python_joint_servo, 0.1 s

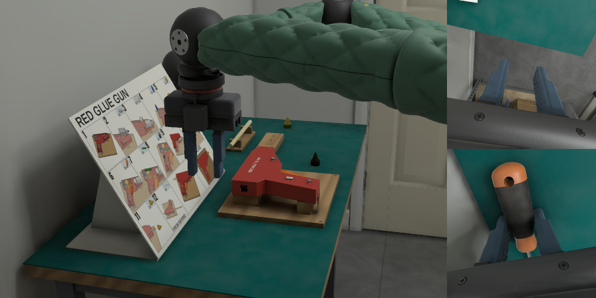R joints 106 32 -114 76 -82 77 -38, 972 -233 16, 12 -9 -99, -97 18 -14, 30. L joints 135 57 -126 98 -67 90 117, 757 429 212, 0 0 -100, -99 13 0, 32. Torso joints 447. Base. Camera 574 1326 594, 16 -92 -36, -99 -16 -3
right.servo_j([1.851, 0.559, -1.986, 1.322, -1.427, 1.336, -0.669])
right.gripper.move(0.030)
left.servo_j([2.357, 0.991, -2.194, 1.716, -1.174, 1.576, 2.035])
left.gripper.move(0.032)
torso.move(0.447)
base.move(0.000, 0.000, 0.000)

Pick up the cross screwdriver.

right.servo_j([1.860, 0.560, -1.981, 1.321, -1.422, 1.346, -0.672])
right.gripper.move(0.020)
left.servo_j([2.356, 0.980, -2.188, 1.723, -1.161, 1.580, 2.061])
